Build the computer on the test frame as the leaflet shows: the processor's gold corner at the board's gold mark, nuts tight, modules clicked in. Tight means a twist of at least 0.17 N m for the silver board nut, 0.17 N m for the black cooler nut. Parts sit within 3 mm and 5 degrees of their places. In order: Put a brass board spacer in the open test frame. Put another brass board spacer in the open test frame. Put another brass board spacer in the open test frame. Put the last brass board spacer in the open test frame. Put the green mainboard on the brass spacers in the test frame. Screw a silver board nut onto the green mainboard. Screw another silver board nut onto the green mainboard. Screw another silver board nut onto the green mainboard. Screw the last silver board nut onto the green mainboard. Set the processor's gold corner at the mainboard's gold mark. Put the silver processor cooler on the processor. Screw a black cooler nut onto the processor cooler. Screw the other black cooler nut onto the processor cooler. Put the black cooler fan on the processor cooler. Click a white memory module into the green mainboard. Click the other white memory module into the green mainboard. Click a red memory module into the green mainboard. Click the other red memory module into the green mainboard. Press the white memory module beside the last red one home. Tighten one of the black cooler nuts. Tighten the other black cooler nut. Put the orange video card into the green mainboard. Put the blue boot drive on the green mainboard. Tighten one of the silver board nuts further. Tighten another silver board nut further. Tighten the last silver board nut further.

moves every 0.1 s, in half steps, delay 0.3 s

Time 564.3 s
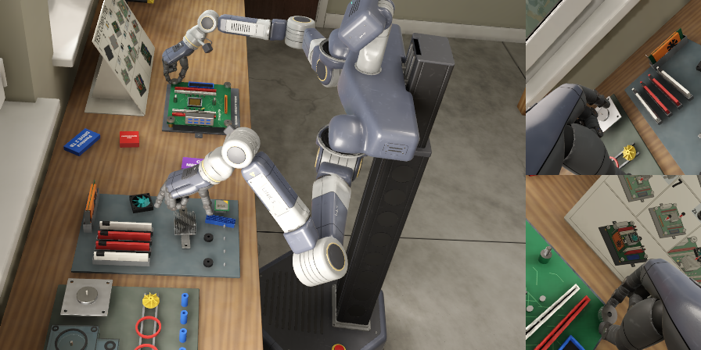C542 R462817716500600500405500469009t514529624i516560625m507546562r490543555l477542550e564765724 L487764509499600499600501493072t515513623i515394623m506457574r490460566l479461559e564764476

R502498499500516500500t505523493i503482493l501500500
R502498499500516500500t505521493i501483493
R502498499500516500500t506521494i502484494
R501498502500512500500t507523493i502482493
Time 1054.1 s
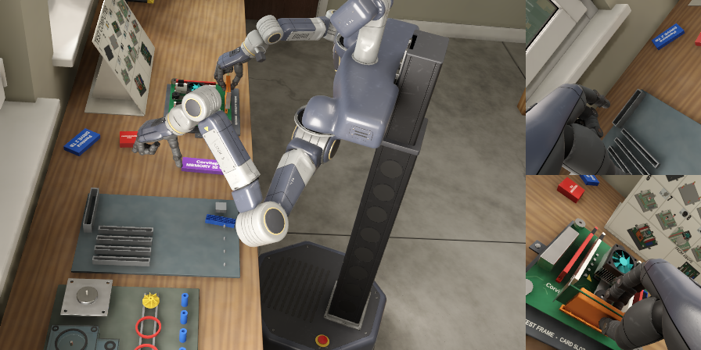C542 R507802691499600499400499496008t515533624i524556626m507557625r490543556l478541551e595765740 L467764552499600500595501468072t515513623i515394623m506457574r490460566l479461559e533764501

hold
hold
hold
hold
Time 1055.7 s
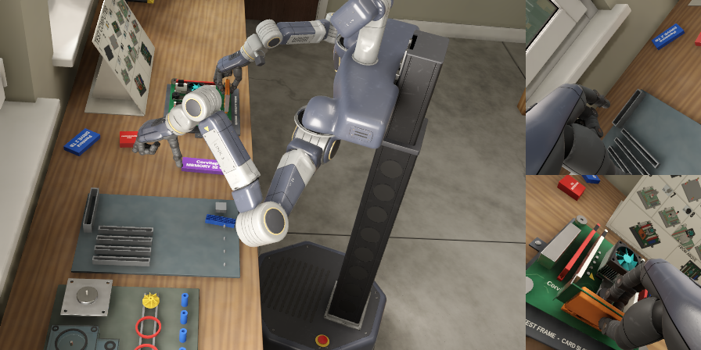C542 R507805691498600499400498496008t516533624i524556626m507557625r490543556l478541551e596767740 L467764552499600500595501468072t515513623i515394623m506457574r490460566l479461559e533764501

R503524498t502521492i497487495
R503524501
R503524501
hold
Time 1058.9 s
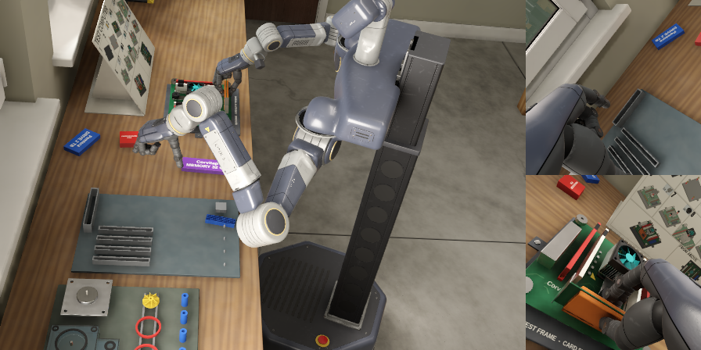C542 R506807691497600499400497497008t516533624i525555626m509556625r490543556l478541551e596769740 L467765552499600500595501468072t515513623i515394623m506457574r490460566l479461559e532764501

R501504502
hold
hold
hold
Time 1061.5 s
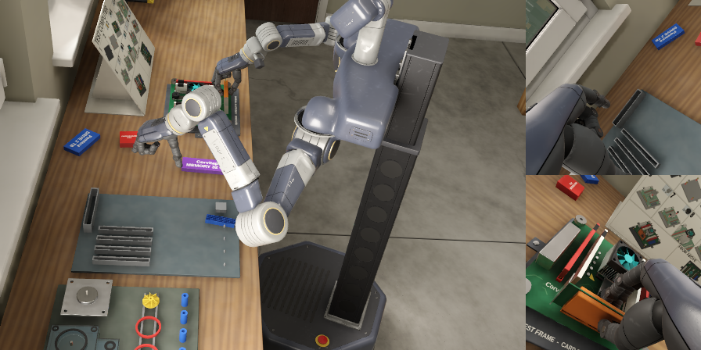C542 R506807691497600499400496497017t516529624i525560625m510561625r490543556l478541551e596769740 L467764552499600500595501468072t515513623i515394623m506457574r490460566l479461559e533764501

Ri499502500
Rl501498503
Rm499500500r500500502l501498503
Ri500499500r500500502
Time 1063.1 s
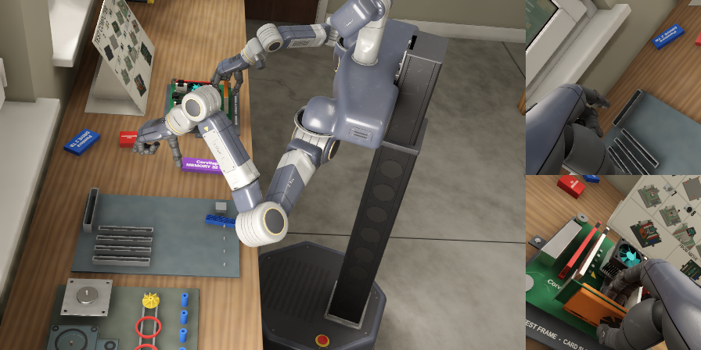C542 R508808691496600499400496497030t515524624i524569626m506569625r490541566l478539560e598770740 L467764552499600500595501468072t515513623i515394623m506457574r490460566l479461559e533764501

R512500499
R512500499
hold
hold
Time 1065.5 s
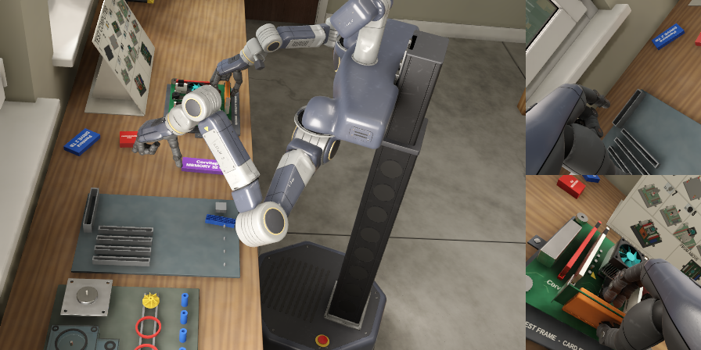C542 R506808691497600499400497497029t515524624i524569625m506569625r490541566l478539560e596770740 L467764552499600500595500468072t515513623i515394623m506457574r490460566l479461559e533764501

hold
hold
hold
hold
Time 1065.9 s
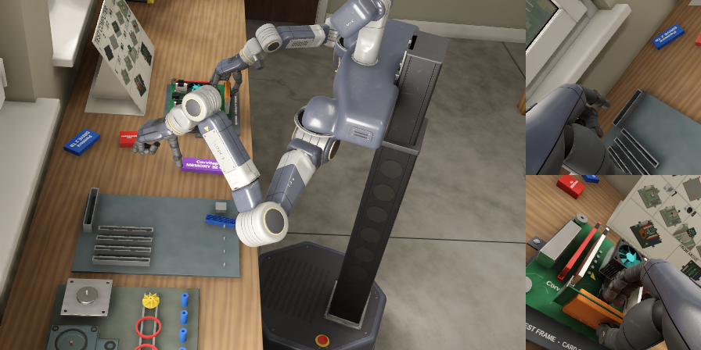C542 R506808691496600499400496497030t515524624i524569625m506569625r490541566l478539560e597770740 L467764552499600500595501468072t515513623i515394623m506457574r490460566l479461559e533764501

L502498470500494500500
L498498439500486500500
L498498417500482500500
L499498405500480500500e540504485
L498498400500480500500e540502485
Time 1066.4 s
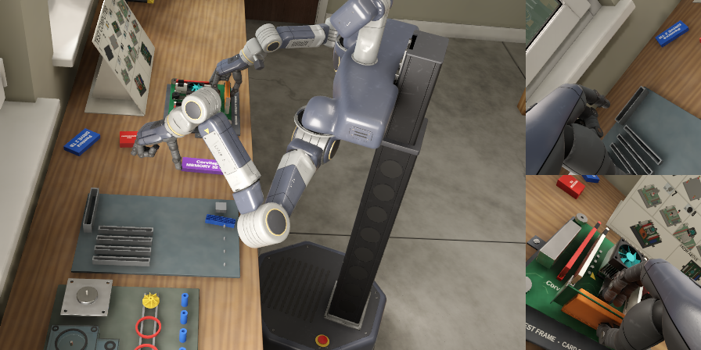C542 R506808691496600499400496497030t515524624i524569625m506569625r490541566l478539560e597770740 L467764546499600500596500473072t515513623i515394623m506457574r490460566l479461559e535765499

L496498401498478501500e531498489
L497498406498478501500e528500491
L496498411500480500500e522496493
L499498426500484500500
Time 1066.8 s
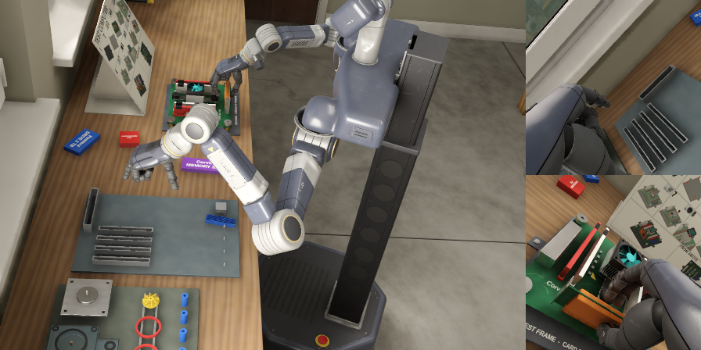C542 R506808691496600499400496497030t515524624i524569625m506569625r490541566l478539560e597771740 L466764524500600500599500488072t515513623i515394623m506457574r490460566l479461559e544765496

L500498447498488501500
L501496473
L503498493
hold
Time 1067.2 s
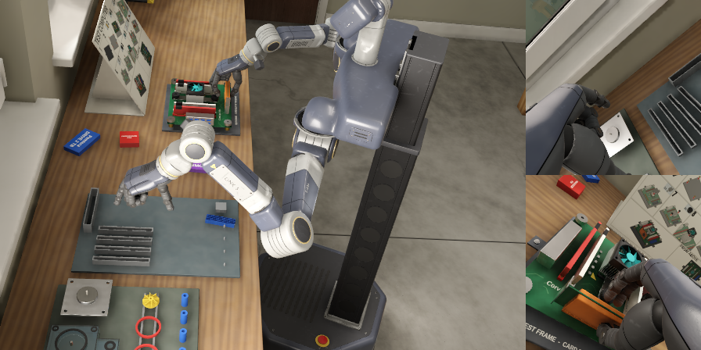C542 R506808691496600499400496497030t515524624i524569625m506569625r490541566l478539560e597771740 L465764507499600500600501501072t515513623i515394623m506457574r490460566l479461559e547765495

hold
hold
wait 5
R503468501t500491501i500510501m500509500e492478503
R502438496t500483501i500518501m500517500e486458507
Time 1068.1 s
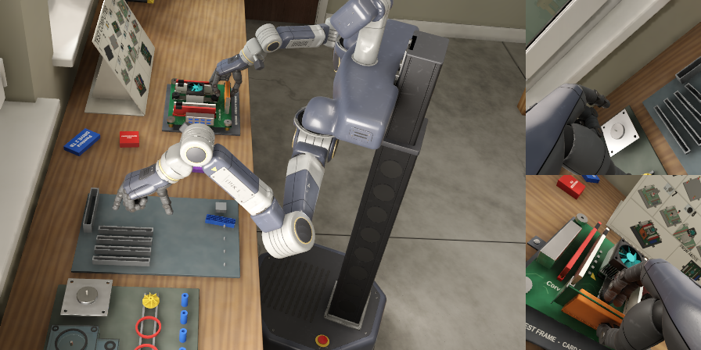C542 R506808691496600499400496497030t515524624i524569625m506569625r490541566l478539560e597771740 L465764506499600499600501501072t515513623i515394623m506457574r490460566l479461559e548765495

R500434468500506500500t500475500i500525500m500524500e456454503
R499446438499510498500t500477500i500522500m500522500e427456496
R497468416499512498500i500514499e407462487
R496488401500512500500e390470472
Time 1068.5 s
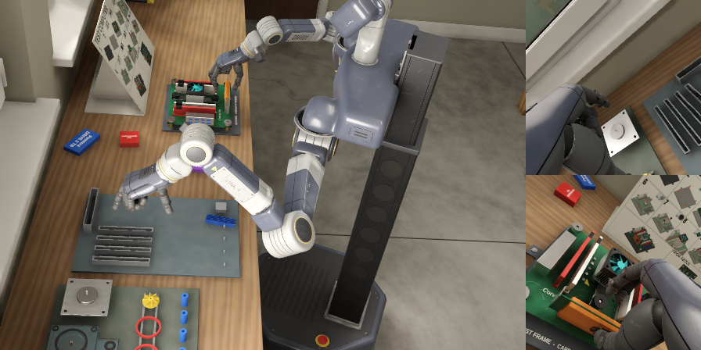C542 R506798688496600499400496499061t515509625i524586626m507585626r490541566l478539560e592763741 L465764506499600499600501501072t515513623i515394623m506457574r490460566l479461559e548765495

R498498396500512500500e380474458
R496500397499512498500e380470446
R496500397499512498500
R498498396500512500500
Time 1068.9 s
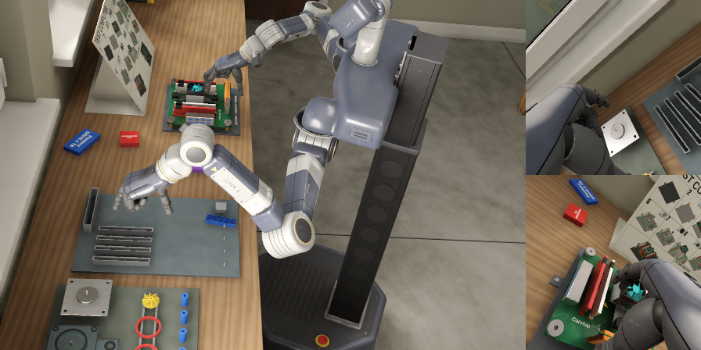C542 R505794667497600500400497508090t515494625i524599625m507599626r490541566l478539560e569756735 L465764506499600499600501501072t515513623i515394623m506457574r490460566l479461559e547765495

R498500396500512500500 L503500501
R496500397499512498500e409488397
R498500396499512498500e422484391
R499500397500512500500e435486389
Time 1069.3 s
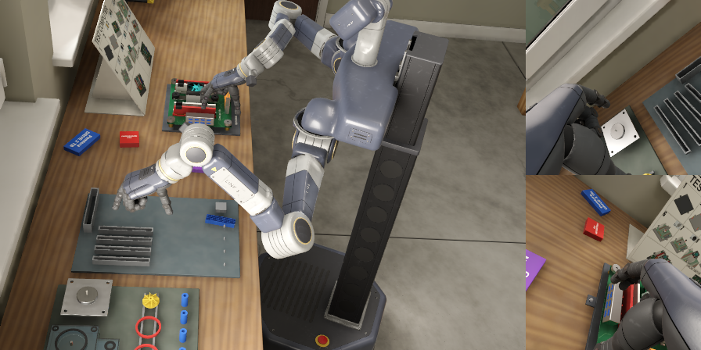C542 R503794644498600500402498517090t515494625i524599625m507599626r490541566l478539560e544752717 L465764506499600499600501501072t515513623i515394623m506457574r490460566l479461559e547765495

R499498397500512500500e448488383
R498498396500512500500e462472389
R498498396500510500500e474472385
R496498397499510498500e484486386
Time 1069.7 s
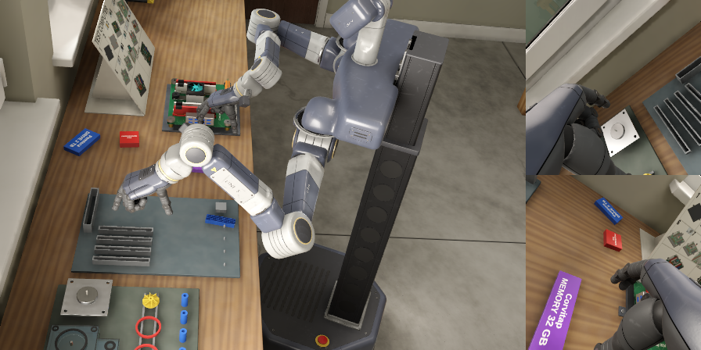C542 R502794621499600500404499527090t515494625i524599625m507599626r490541566l478539560e529748692 L465764506499600499600501501072t515513623i515394623m506457574r490460566l479461559e548765495

R497502398499512498500
R498506403498512501500
R499524423498510501500
R500538450500508500500
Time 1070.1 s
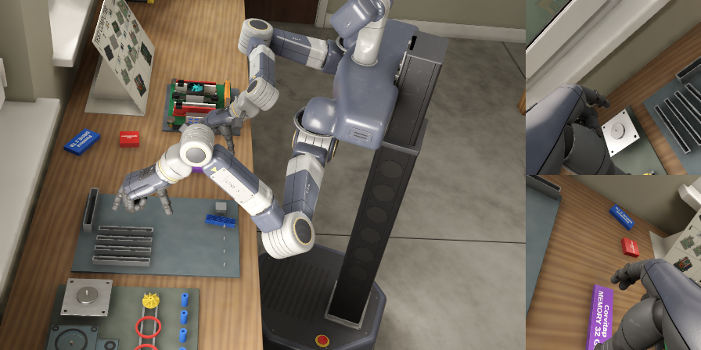C542 R501794597500600500407500536090t515494625i524599625m507599626r490541566l478539560e525745666 L465764506499600499600501501072t515513623i515394623m506457574r490460566l479461559e548765495

R502528477
hold
R503500501498500501500
hold
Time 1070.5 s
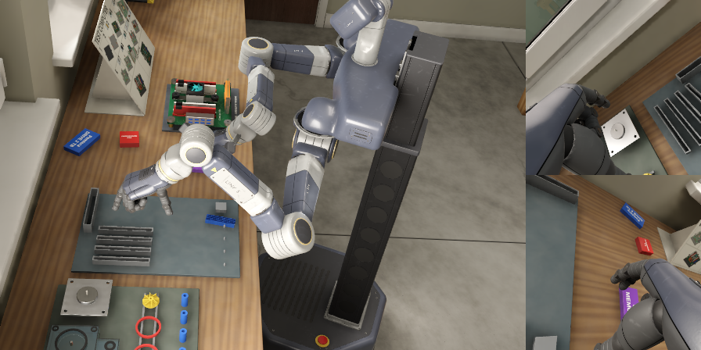C542 R500800585500600501409500541090t515494625i524599625m507599626r490541566l478539560e526749652 L465764506499600499600501501072t515513623i515394623m506457574r490460566l479461559e548765495

R503498501
hold
B500500505
B500500518
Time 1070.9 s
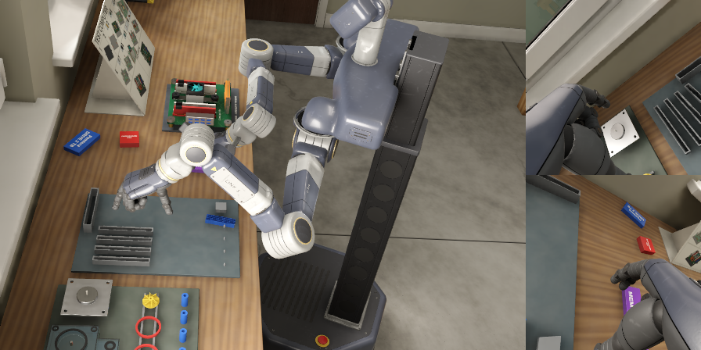C542 R500800584500600500409500541090t515494625i524599625m507599626r490541566l478539560e526749652 L465764506499600499600501501072t515513623i515394623m506457574r490460566l479461559e548765495

B501500535
B501500550
B501501558
B501501559
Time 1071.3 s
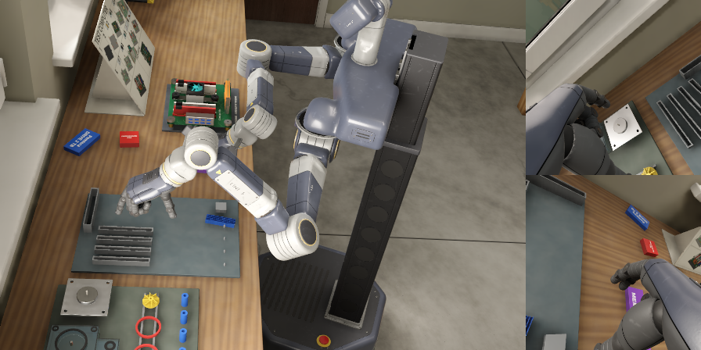C542 R502800579500600500407500536090t515494625i524599625m507599626r490541566l478539560e524749648 L471764499499600499600501507072t515513623i515394623m506457574r490460566l479461559e554765492

B502500553
B501500540
B500500523
hold
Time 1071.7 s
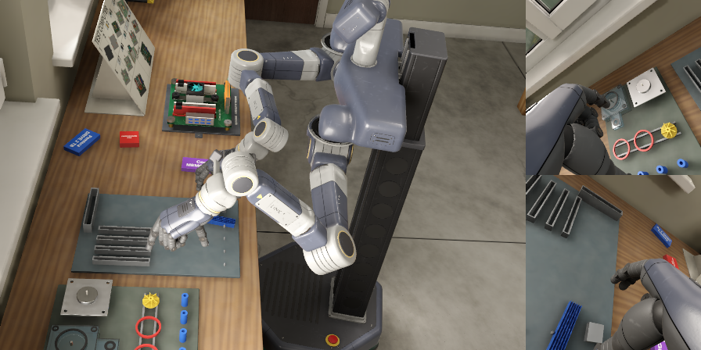C542 R509800561500600500402500519090t515494625i524599625m507599626r490541566l478539560e518749633 L492764477499600499597501524072t515513623i515394623m506457574r490460566l479461559e575765486

hold
hold
hold
hold
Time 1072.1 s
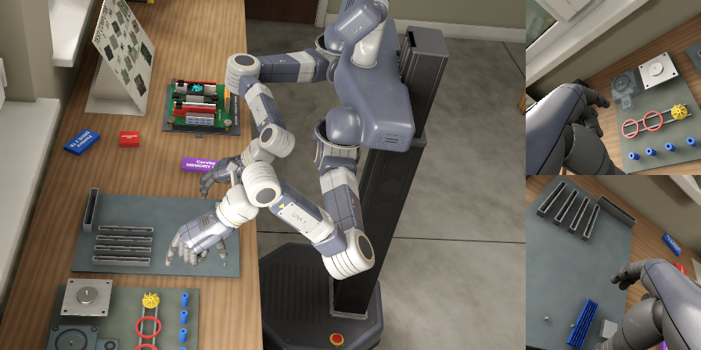C542 R510800558500600500401500515090t515494625i524599625m507599626r490541566l478539560e517749630 L497764473499600499596501528072t515513623i515394623m506457574r490460566l479461559e580765485

hold
hold
hold
hold
hold
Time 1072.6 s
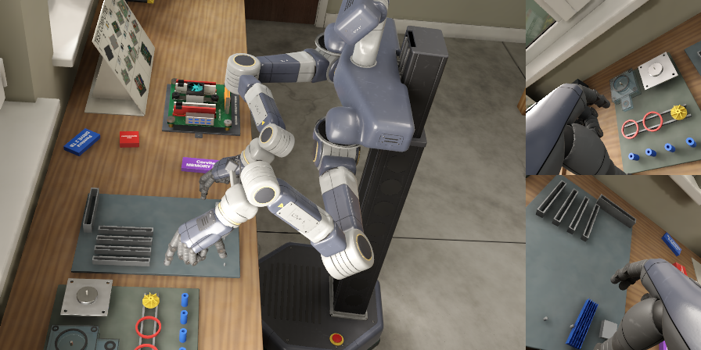C542 R510800558500600500401500515090t515494625i524599625m507599626r490541566l478539560e517749630 L497764473500600499596501528072t515513623i515394623m506457574r490460566l479461559e580765485

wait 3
R504524502
R505550504
R505558504
R504550502
R502528503
R502508503
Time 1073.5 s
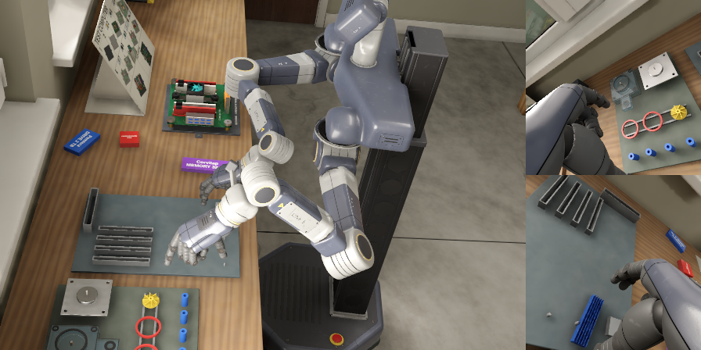C542 R511809558500600500401500515090t515494625i524599625m507599626r490541566l478539560e517754630 L497764473500600499596501528072t515513623i515394623m506457574r490460566l479461559e580765485

hold
hold
hold
hold
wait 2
